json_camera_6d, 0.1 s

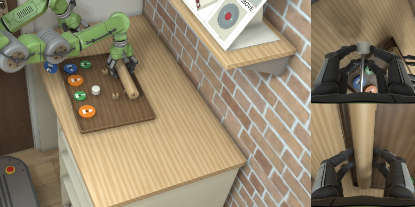R -139 -140 1871, 1 67 74, -94 26 -23, 48, tips 19 -31 147, 18 32 147, -18 32 147, -18 -32 147. L -323 -293 1908, 29 46 84, 93 8 -36, 26, tips 18 21 146, 18 -21 146, -18 -4 144, -18 2 144. Base. Camera 1272, 12 -70 -71
{"right": {"position": [-0.139, -0.140, 1.871], "rotation": [0.352, 0.692, -0.631, -0.936, 0.264, -0.232], "gripper": 0.048, "thumb": [0.019, -0.031, 0.147], "index": [0.018, 0.032, 0.147], "middle": [-0.018, 0.032, 0.147], "ring": [-0.018, -0.032, 0.147]}, "left": {"position": [-0.323, -0.293, 1.908], "rotation": [0.229, -0.886, 0.404, 0.931, 0.078, -0.357], "gripper": 0.026, "thumb": [0.018, 0.021, 0.146], "index": [0.018, -0.021, 0.146], "middle": [-0.018, -0.004, 0.144], "ring": [-0.018, 0.002, 0.144]}, "base": [0.000, 0.000, 0.000]}

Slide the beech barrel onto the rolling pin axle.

{"right": {"position": [-0.140, -0.140, 1.871], "rotation": [0.352, 0.691, -0.631, -0.936, 0.265, -0.232], "gripper": 0.027, "thumb": [0.019, -0.026, 0.147], "index": [0.018, 0.026, 0.147], "middle": [-0.018, 0.026, 0.147], "ring": [-0.018, -0.026, 0.147]}, "left": {"position": [-0.323, -0.293, 1.908], "rotation": [0.229, -0.884, 0.408, 0.931, 0.077, -0.356], "gripper": 0.012, "thumb": [0.018, -0.003, 0.135], "index": [0.019, 0.015, 0.128], "middle": [-0.018, 0.025, 0.125], "ring": [-0.018, -0.027, 0.123]}, "base": [0.000, 0.000, 0.000]}
